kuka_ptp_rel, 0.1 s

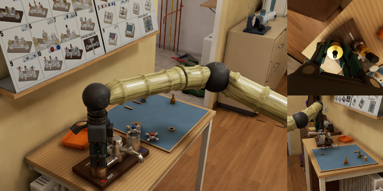R joints 107 18 80 67 107 92 -145, 903 -10 94, 0 0 -100, 23 -97 0, 39. Torso joints 462. Base. Camera 577 797 781, 19 -87 -46, -97 -23 3

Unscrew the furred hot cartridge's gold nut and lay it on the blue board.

PTP_REL {A1 0.61, A2 -0.16, A3 0.22, A4 -0.58, A5 0.38, A6 0.76, A7 -0.32}
GRIP(27.7)
